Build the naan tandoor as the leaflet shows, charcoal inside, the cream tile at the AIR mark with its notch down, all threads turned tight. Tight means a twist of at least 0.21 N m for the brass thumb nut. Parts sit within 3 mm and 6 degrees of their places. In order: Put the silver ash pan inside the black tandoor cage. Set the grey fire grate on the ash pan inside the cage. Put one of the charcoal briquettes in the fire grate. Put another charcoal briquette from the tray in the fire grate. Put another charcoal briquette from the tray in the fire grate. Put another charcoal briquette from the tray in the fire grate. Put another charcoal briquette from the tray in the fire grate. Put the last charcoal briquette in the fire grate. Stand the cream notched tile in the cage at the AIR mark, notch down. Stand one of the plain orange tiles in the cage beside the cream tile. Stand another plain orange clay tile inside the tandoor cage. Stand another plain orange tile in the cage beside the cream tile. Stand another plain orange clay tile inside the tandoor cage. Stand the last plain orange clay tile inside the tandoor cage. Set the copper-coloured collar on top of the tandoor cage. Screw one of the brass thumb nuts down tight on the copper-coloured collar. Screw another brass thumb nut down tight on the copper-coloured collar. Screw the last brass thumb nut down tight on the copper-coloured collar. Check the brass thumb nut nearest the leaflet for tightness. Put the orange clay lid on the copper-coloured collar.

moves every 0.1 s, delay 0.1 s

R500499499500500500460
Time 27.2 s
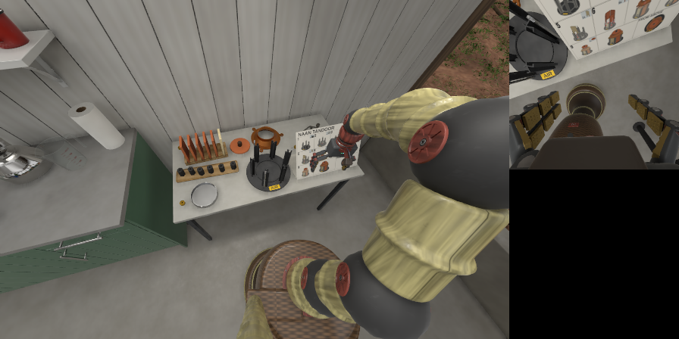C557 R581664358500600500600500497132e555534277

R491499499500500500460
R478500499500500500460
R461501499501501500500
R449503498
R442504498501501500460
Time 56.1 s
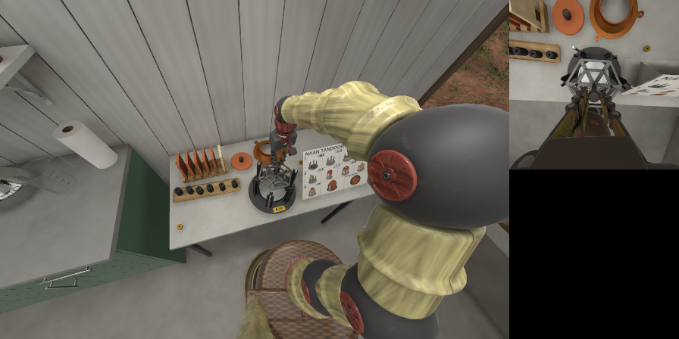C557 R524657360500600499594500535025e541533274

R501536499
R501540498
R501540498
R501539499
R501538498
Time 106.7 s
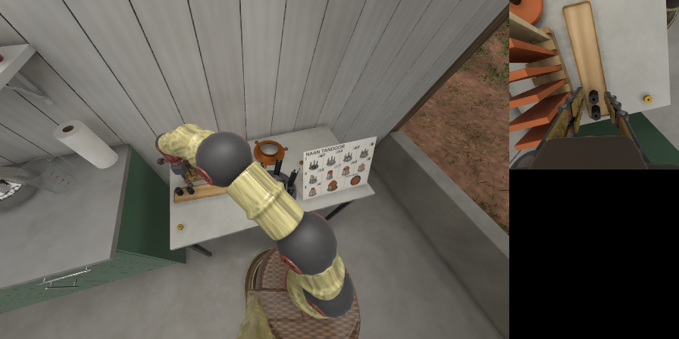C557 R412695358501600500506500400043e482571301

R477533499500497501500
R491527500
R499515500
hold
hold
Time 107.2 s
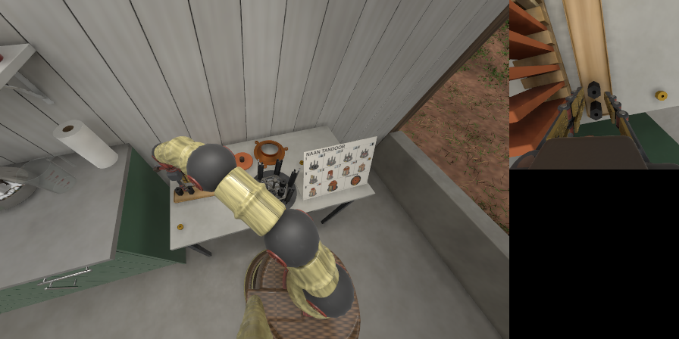C557 R406706358500600500508500400043e476580303

hold
hold
hold
R501509499
R501519498
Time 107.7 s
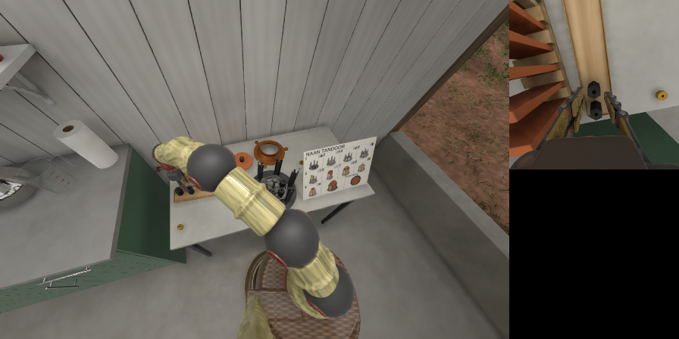C557 R406707359500600500508500400043e476581303

R501526498
R500522499
R501513499
hold
hold
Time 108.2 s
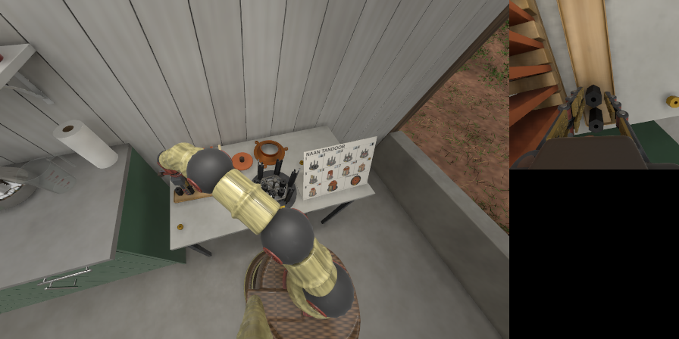C557 R406717358500600500508500400043e474586305

R501497499500500501485
hold
hold
hold
hold
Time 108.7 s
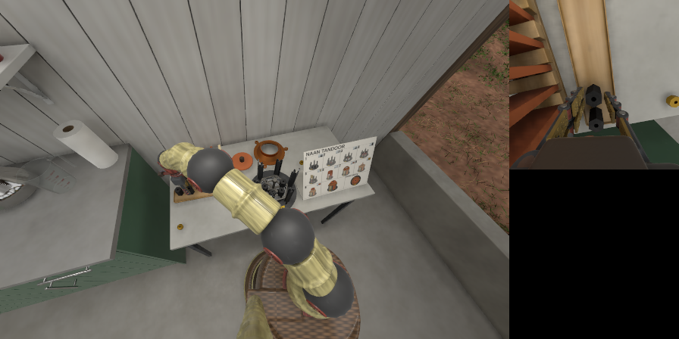C557 R406717358499600500508500400041e474586305

hold
hold
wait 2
R501498499501500500494
hold
hold
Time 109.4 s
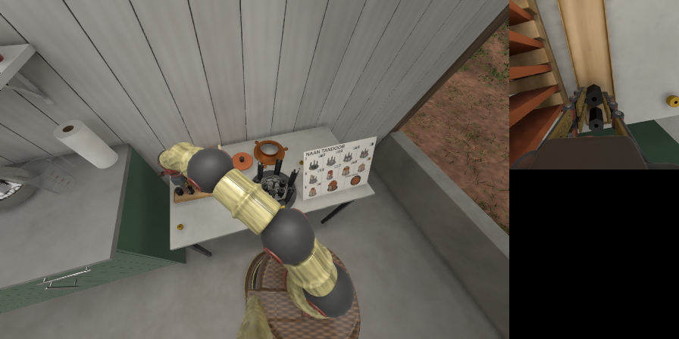C557 R406717358500600500508500400032e474586305

hold
hold
hold
R501486499500499500500
R503472499500498500500
R512456501500493500500
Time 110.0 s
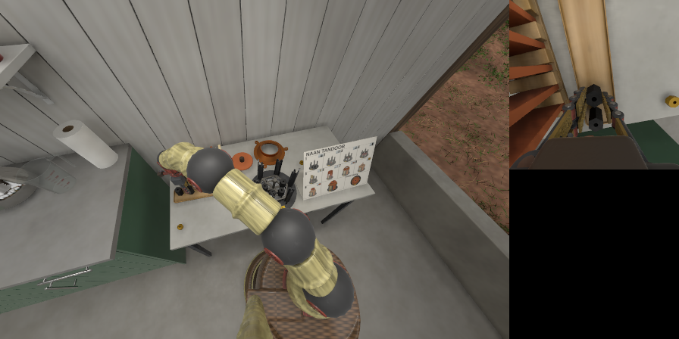C557 R406712358499600500510500400031e475583304

R524452501500487500500
R537454504500483500500
R546461505499482499500
R551469505499481499500
R552474505499480499500
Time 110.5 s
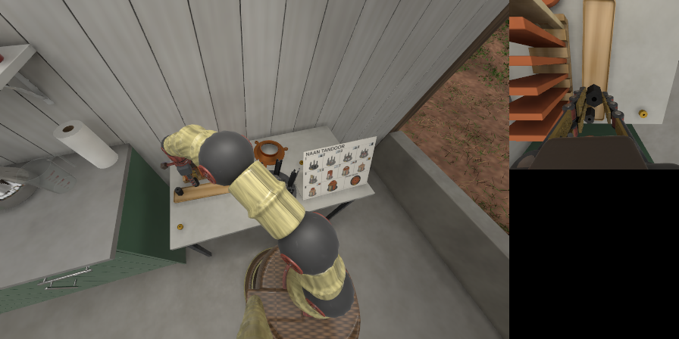C557 R423692361499600500536501407031e489565300

R553477505500479499500
R552479506500479499500
R551481505500479499500
R551483505500479499500
R551484506500479499500
